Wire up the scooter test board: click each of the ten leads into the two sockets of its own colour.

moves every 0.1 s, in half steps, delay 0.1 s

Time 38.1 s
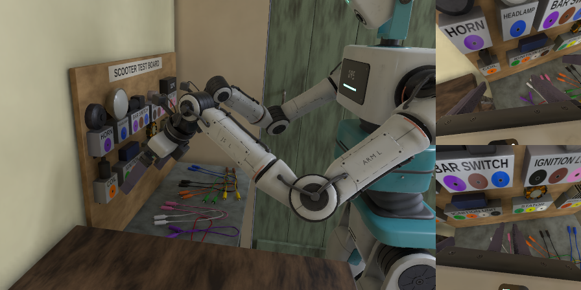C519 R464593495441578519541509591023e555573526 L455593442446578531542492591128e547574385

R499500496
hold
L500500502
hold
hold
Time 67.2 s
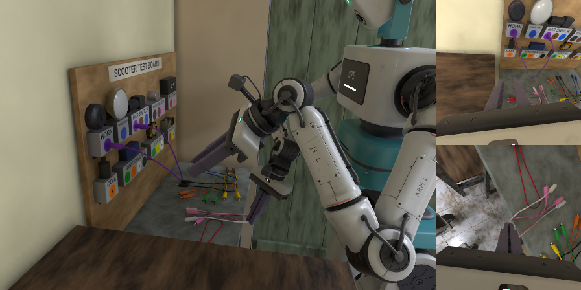C519 R533646477465594499434476571003e560569552 L490573413432567530517474595026e571587363

hold
R498500500500500500500
hold
hold
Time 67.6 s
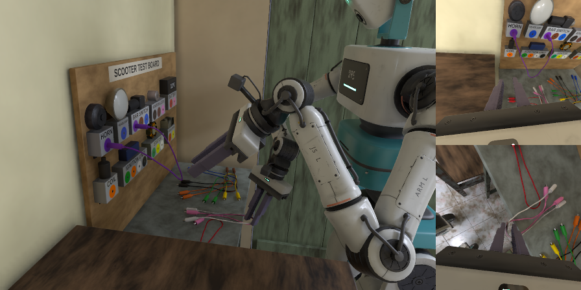C519 R532646477465594499433476571022e560569552 L490573413432567530517474595026e571587363

hold
R500492500
R500476500e491484504
R500460502
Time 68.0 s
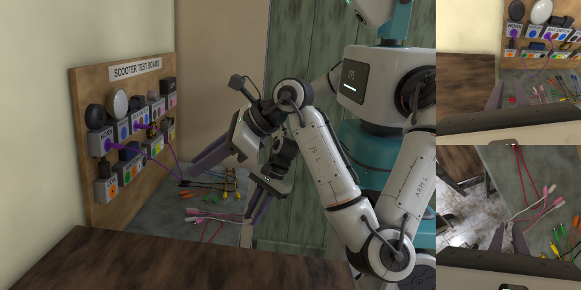C519 R532644477465594499433476571022e559568552 L490573413432567530517474595026e571587363

R500450502
R500448500
R500454498
R500468500
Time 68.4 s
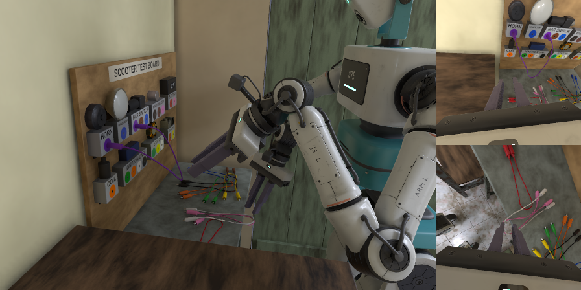C519 R532633477465594499433476571022e557563553 L490573413432567530517474595026e571587363

R500486500
hold
hold
R489490498496506503500 L500514512498500498500
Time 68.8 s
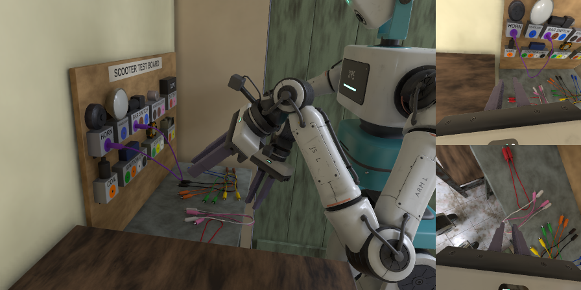C519 R532631477465594499433476571022e557563553 L490573413432567530517474595026e571587363

R479478496493512505500 L501530526493498497500
R471468497491518506500 L504548540487498498500
R465460497487524509500 L505558548482498499500
R462458495486528511500 L503558548480498492500
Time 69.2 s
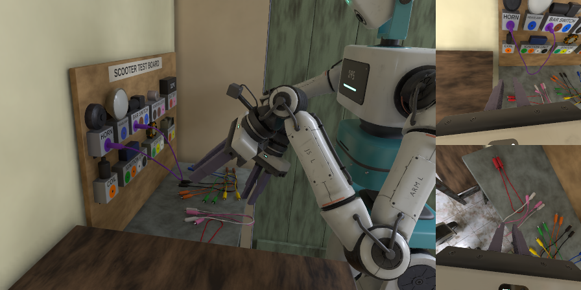C519 R526624476461592497445479581022e557562554 L490583421433570523515483597026e571589367

R462458495484530513500e495494497 L502552544482498483500
R464460495485528517500 L503542536489498486500
R466462494485528519500 L503532526495500493500
R468464494485528519500 L503518514497500496500
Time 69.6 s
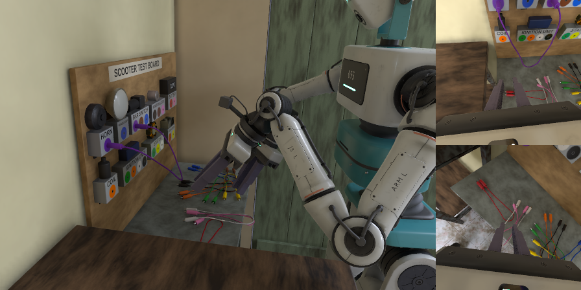C519 R519615475449586497466484593022e556562553 L491592429439578515512491599026e566589374

R466464494485526519500
R464462495483526518500
R464460495482528514500
R462458495481530508500
